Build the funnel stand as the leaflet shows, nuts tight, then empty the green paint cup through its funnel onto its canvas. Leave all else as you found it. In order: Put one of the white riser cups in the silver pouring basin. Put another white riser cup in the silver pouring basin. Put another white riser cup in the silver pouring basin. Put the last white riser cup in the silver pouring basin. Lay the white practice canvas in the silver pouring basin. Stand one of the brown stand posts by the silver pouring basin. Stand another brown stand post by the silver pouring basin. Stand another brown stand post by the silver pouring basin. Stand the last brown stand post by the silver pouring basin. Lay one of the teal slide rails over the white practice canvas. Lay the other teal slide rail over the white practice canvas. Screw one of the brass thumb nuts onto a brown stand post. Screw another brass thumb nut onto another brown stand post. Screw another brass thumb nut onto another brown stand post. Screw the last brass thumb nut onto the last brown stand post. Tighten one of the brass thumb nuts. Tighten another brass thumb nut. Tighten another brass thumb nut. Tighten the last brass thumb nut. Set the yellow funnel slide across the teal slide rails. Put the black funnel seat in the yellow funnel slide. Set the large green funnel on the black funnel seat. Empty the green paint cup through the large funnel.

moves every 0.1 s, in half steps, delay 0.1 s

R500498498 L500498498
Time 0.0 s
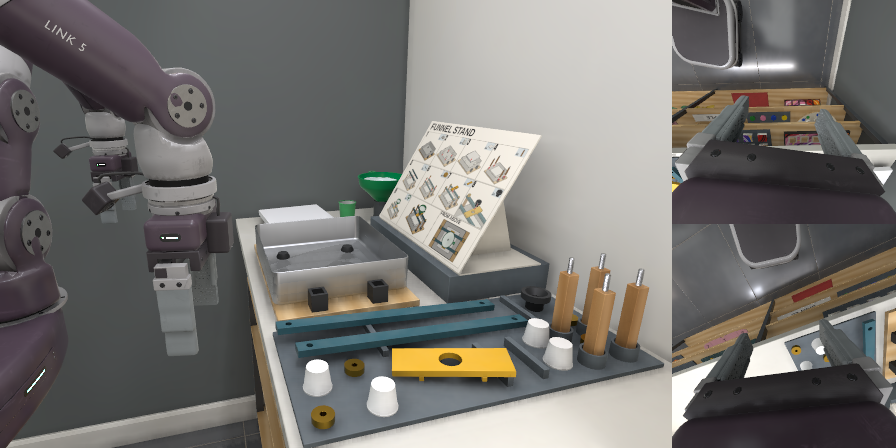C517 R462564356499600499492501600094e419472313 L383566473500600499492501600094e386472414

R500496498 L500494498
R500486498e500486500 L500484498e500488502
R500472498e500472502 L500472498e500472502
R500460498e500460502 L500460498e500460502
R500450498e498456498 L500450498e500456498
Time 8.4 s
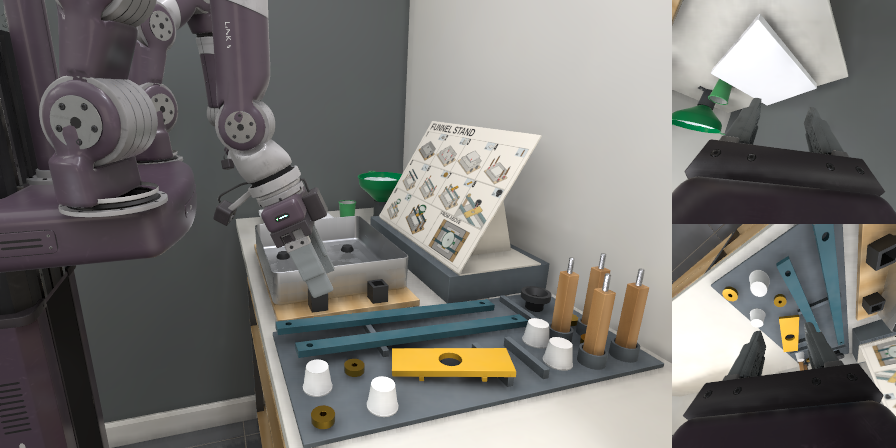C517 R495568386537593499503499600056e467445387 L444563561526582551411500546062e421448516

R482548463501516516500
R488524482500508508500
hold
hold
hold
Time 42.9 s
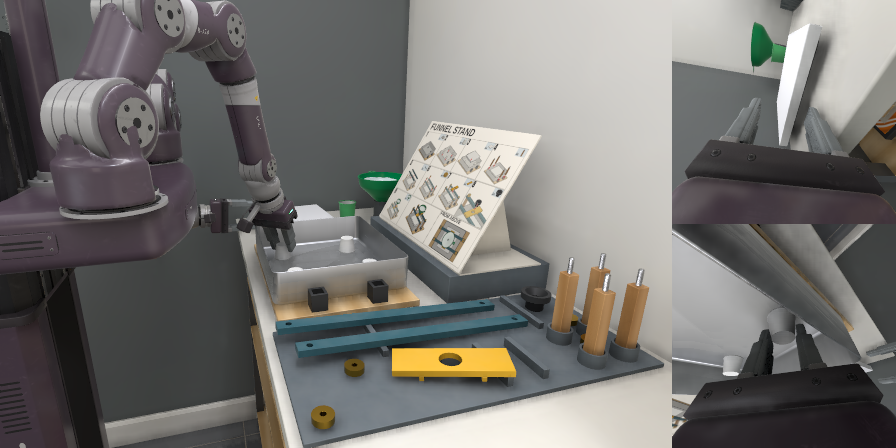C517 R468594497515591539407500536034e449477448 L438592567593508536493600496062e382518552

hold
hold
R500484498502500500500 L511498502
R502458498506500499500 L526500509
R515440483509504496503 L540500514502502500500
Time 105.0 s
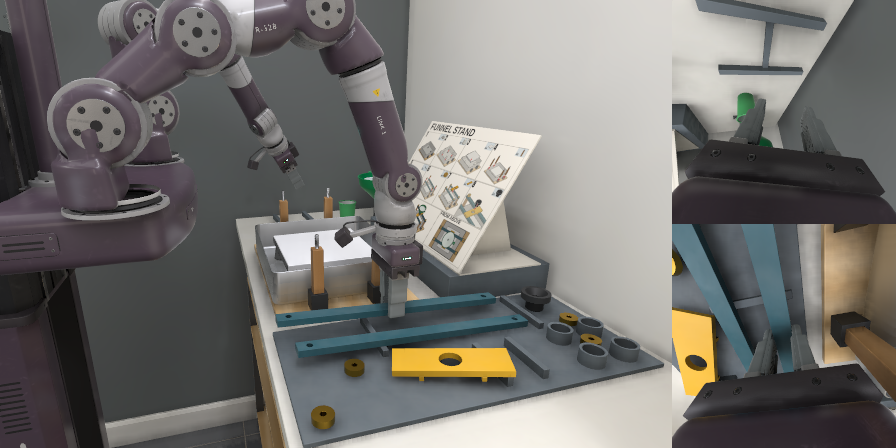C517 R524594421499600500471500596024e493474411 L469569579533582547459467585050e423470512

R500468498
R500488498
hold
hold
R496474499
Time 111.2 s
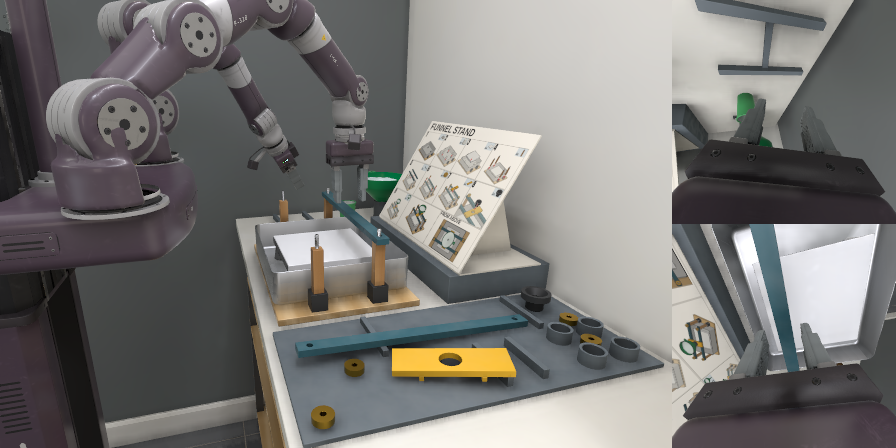C517 R507560485500600502404501473047e469466440 L468569579533582547459468585050e423470512

R528476412500544500500
R536494392498556502500
R537498388498560502500
R535500386498562500500
R535498386498562500500
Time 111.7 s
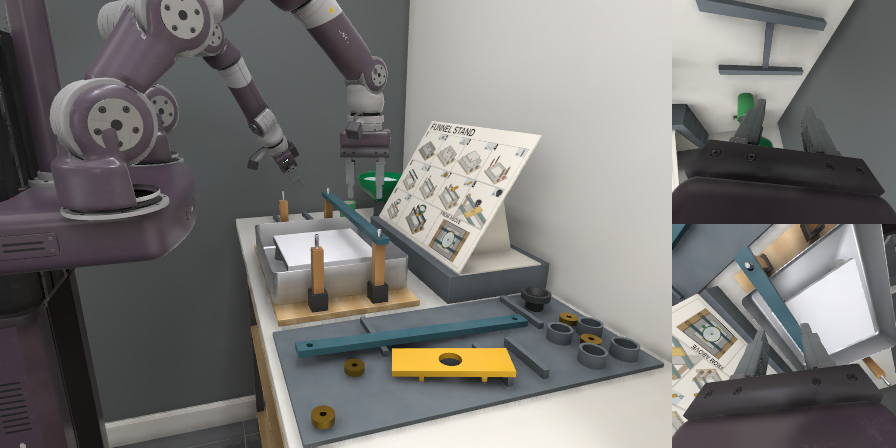C517 R515554462500600501401500516047e471456427 L469569579533582547459468585050e423470512

R535498386498564500500
R537500386500564500500
R536502384498564502500
R539504385498566502500
R538514390498564500500
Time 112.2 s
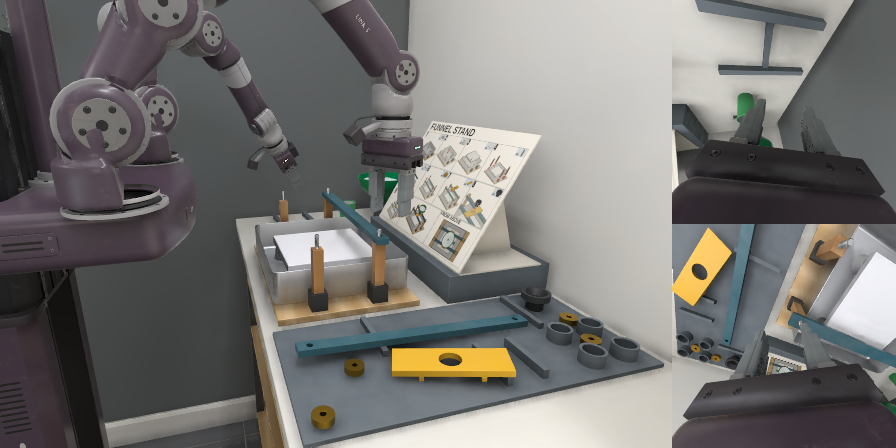C517 R525555432499600501426499567047e475452412 L468569579533582547459468585050e423470513

R534530392498562498500
R529556406498554500500
R524576423498544500500
R518584449500530500500
R510582469500516498500
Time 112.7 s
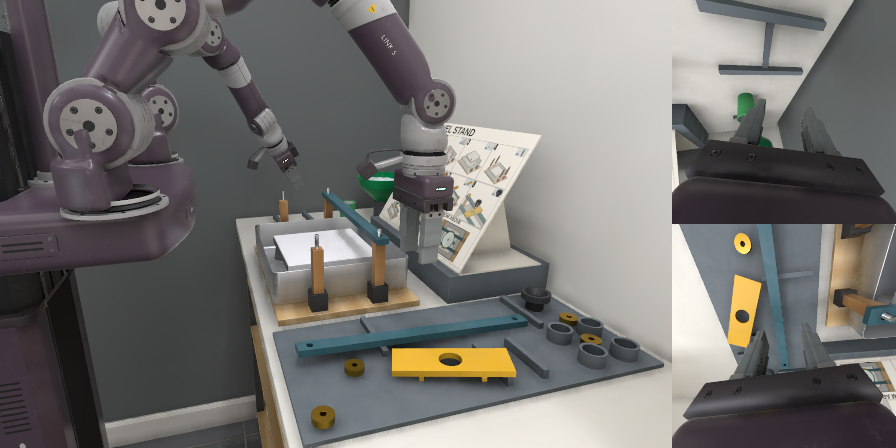C517 R533568409499600500466499594047e484458401 L468569579533582547459468585050e423470513

R503568485500508498500
R501546494
R500524498
R500508498
hold
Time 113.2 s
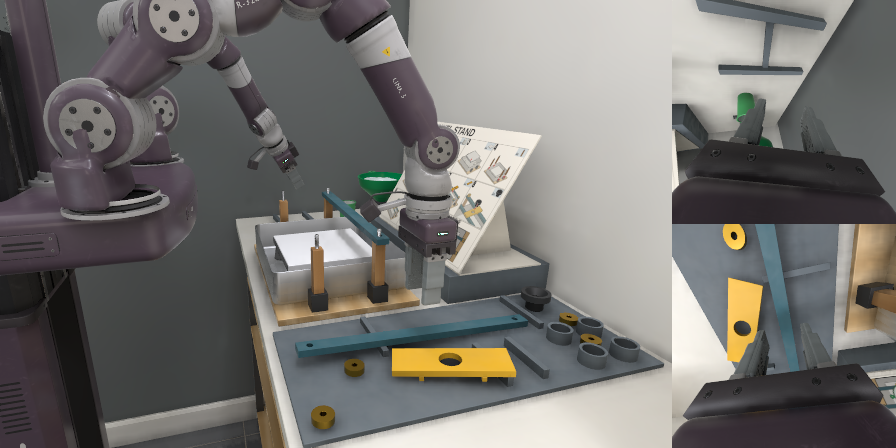C517 R534581406499600500471499596047e491467399 L468569579533582547459467585050e423470512

hold
R498524500
R498552500498500500500
R498564498
R498562498
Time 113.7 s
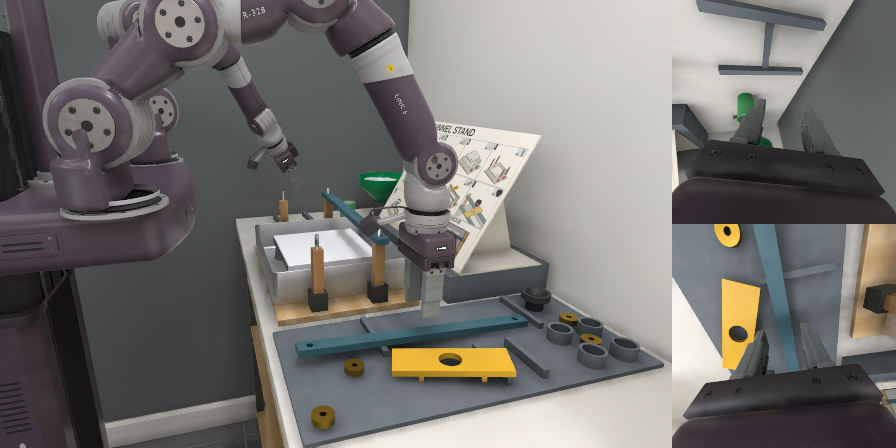C517 R533588406499600499471500596047e494472400 L468569579533582547459468585050e423470512

R500554498
R500544498
R498524498
R498508498
hold
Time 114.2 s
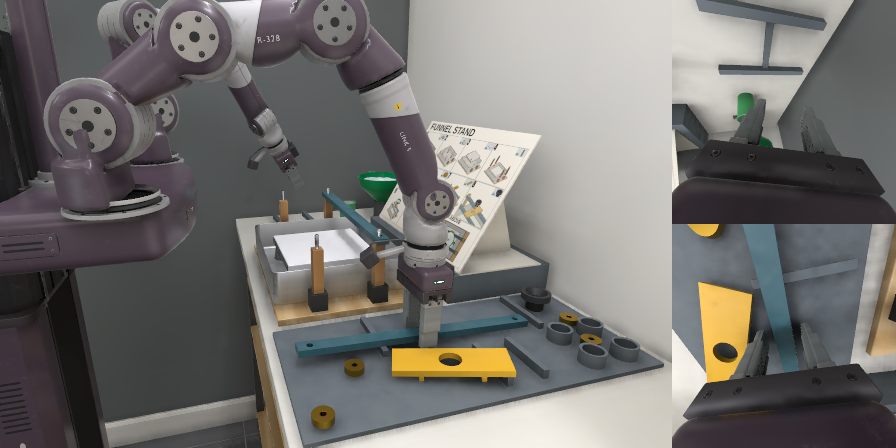C517 R533599406499600499471500596047e498481401 L468569579533582547459467585050e423470512

hold
R498498500500500500460
R498498500500500500460
R500498498500500500464
hold
R498494498
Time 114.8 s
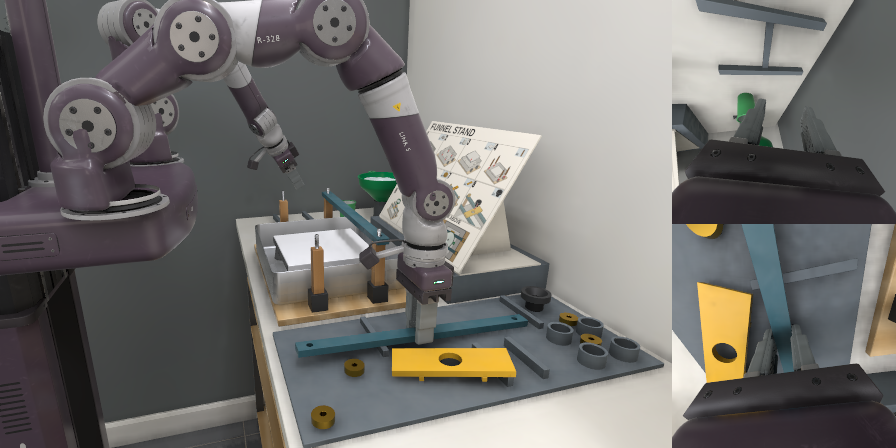C517 R533599406499600499471500596024e498482401 L468569579533582547459467585050e423470512

R498470498
R498446498
R498438498
R498446498
R498468500
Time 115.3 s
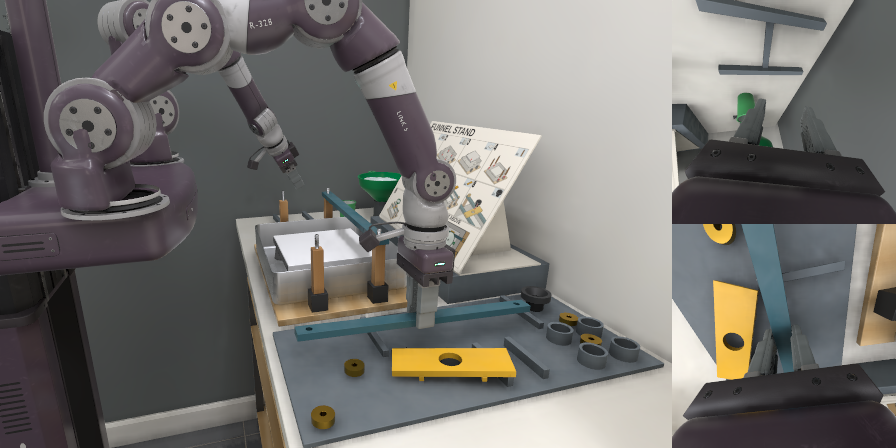C517 R533591406499600499471500596024e495475400 L468569579533582547459467585050e423470512

R500488500
hold
hold
R487476497
R472450496502498500500
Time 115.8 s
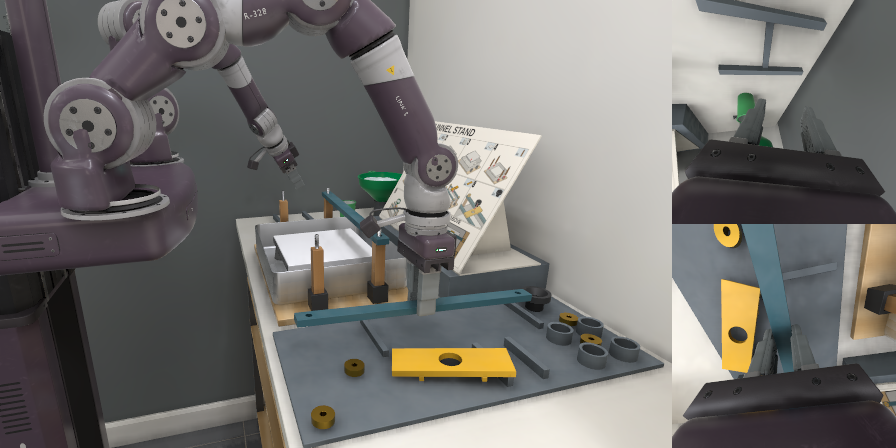C517 R533587406499600499471500596024e494472400 L469569579533582547459467585050e423470512

R458426503502492500500
R446416514500486500500
R435416530500476500500
R432428545500466500500
R438448554500462502500
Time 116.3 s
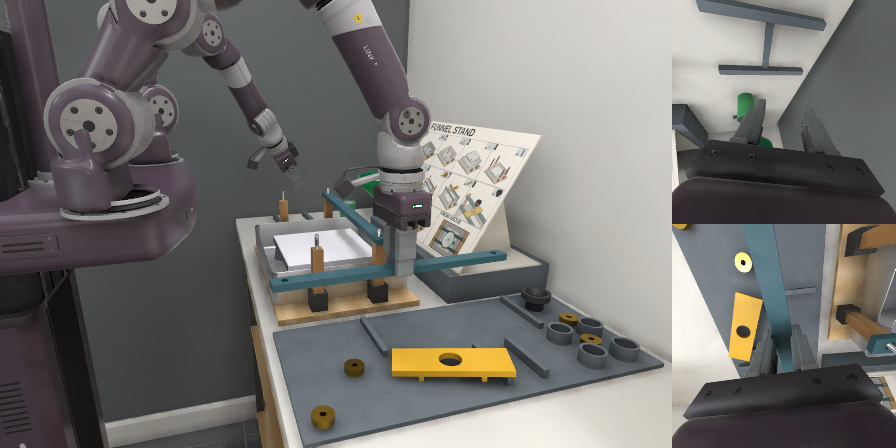C517 R522569409501600500461500592024e480455401 L468569579533582547459467585050e423470512

R445466559500460502500
R452480561500460502500
R454488561500460502500
R456492563502460500500
R458496562502460500500
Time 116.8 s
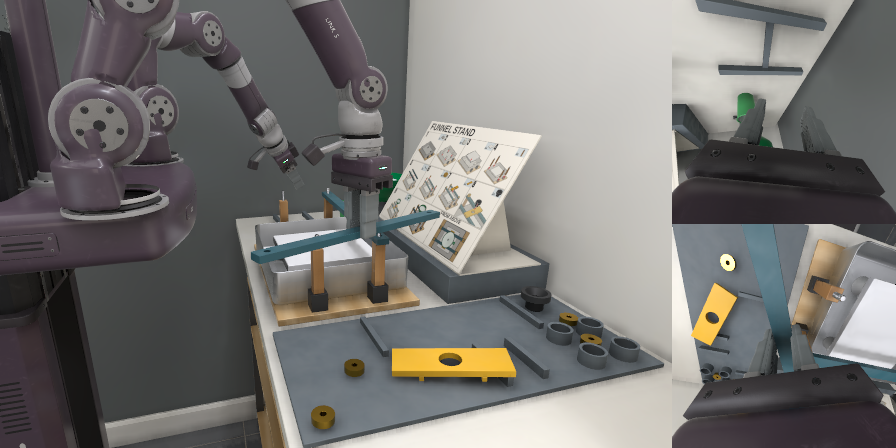C517 R509560425500600500431501573024e469448408 L468569579533582547459467585050e423470513

R462498561502460500500
R462498561502460500500
R461498564502460500500
R461498564500460500500
R461498564500460500500
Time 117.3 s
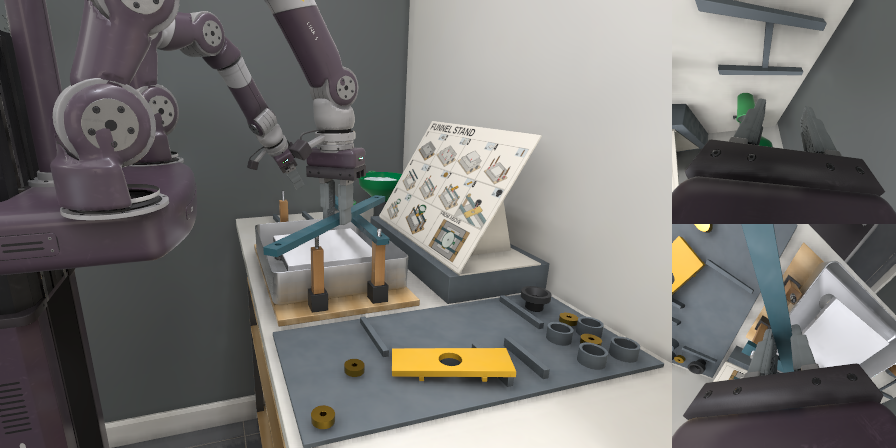C517 R499560442501600500410501543024e463447416 L468569579533582547459467585050e423470513

R461498564502460500500
R459498564502460502500
R459498564502460502500
R459498564502460500500
R459496566502460500500
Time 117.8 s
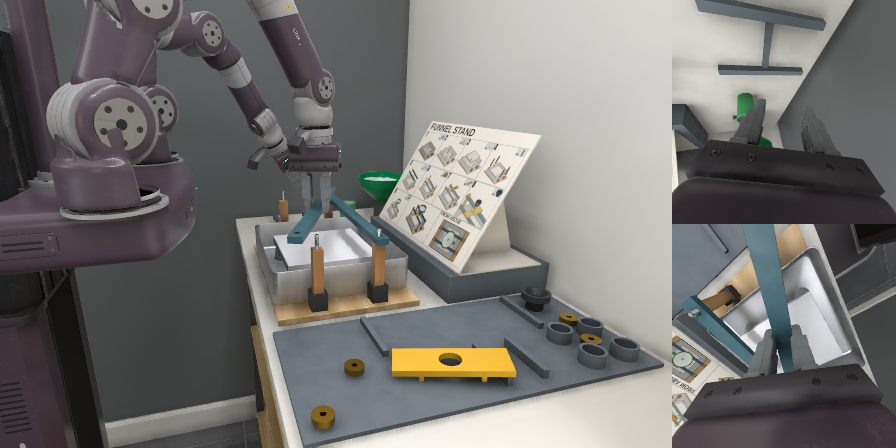C517 R489560459501600501400501508024e458449424 L468569579533582547459467585050e423470513

R455498567503460503500
R457498567505462505500
R466506552505472503500
R478512531502482502500
R488510513
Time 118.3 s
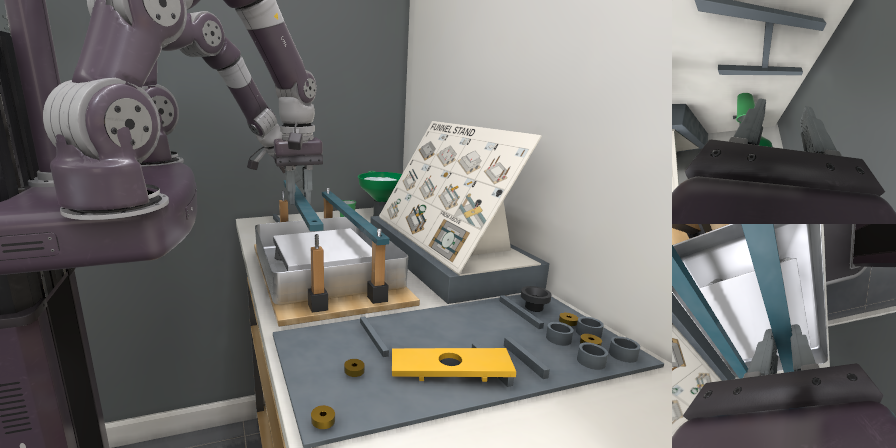C517 R479560476499600503403500476024e454452433 L468569579533582547459468585050e423470512

hold
hold
hold
R498506498500498500500
R498516498
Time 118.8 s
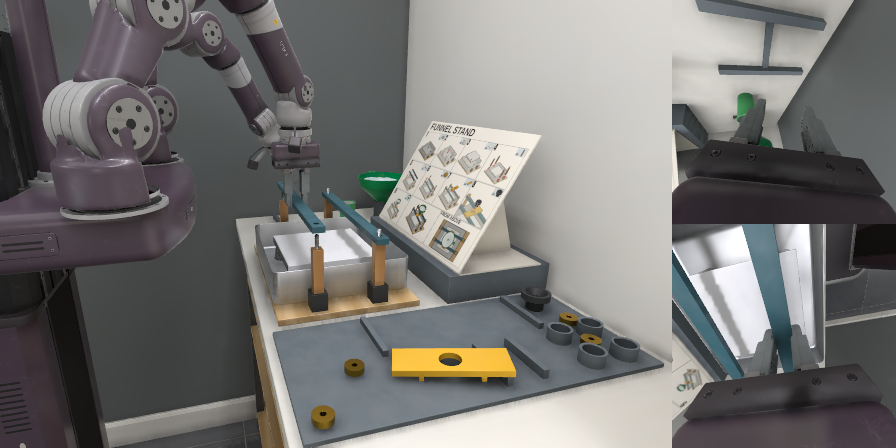C517 R478562478498600503404499472024e454453434 L468569579533582547459468585050e423470512

R500520498
R500518498502500500500
hold
hold
hold
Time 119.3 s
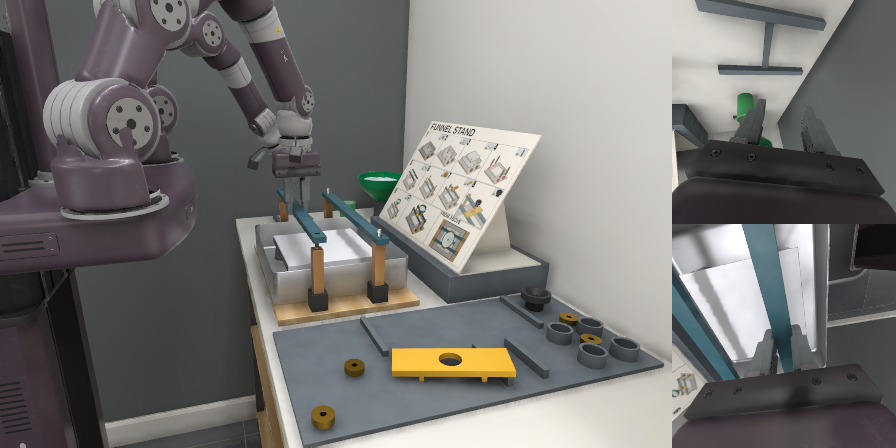C517 R478566478498600503404499471024e455455436 L468569579533582547459468585050e423470512

R500516498
R500530498
R500524498
hold
hold
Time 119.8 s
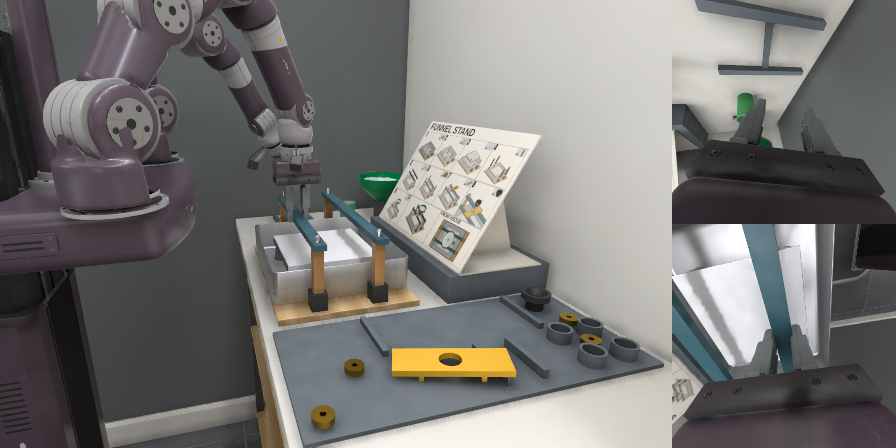C517 R478570478498600503404499471024e456458438 L468569579533582547459468585050e423470512

R498500498500500500523
R498500498
hold
hold
R499494496
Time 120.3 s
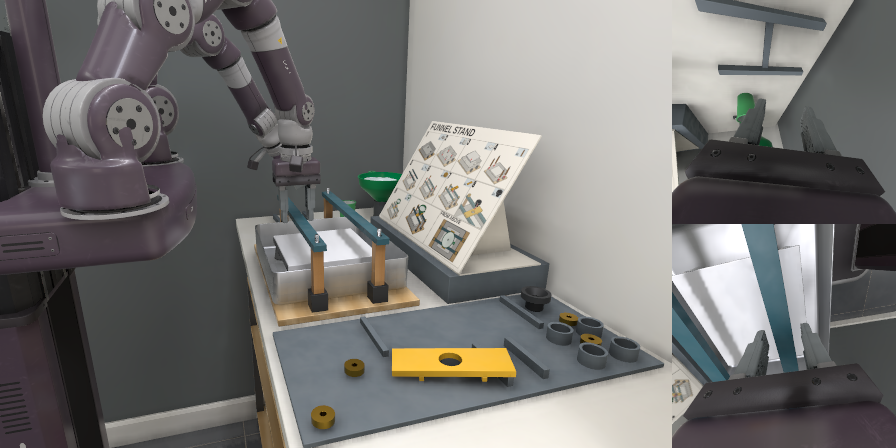C517 R478570478498600503404499471047e456458438 L468569579533582547459468585050e423470512

R501472494499500496500
R501450487498504492500
R503444458501514494500
R509452427503528495500
R513472399505540497500
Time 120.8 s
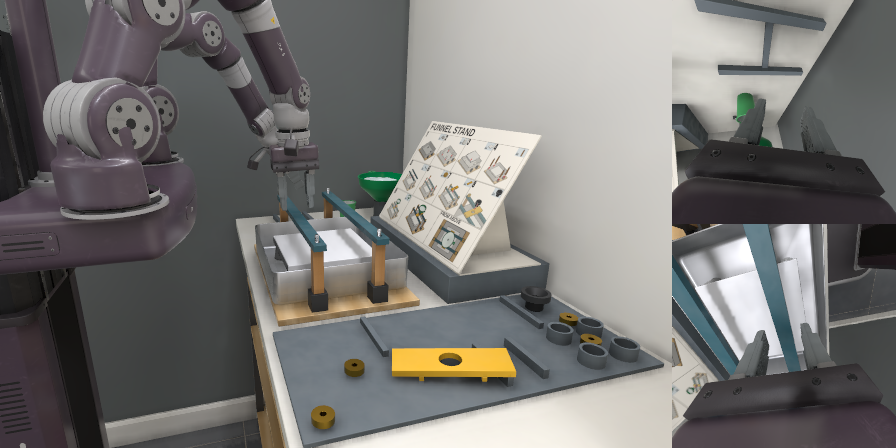C517 R479561472502600504402503478047e453452433 L468569579533582547459468585050e423470512

R516488382507550496500
R516496374509556496500
R515498372509560496500
R515498372507564494500
R515498372507566494500
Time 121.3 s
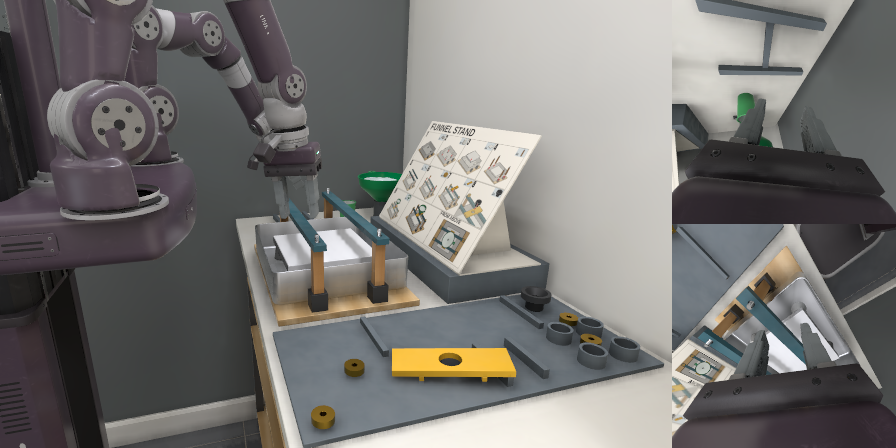C517 R483558442509599509404506526047e451442413 L468569579533582547459468585050e423470513

R517498370507570494500
R519498369507576494500
R518498367507580492500
R518496365507582492500
R518496363506582490500
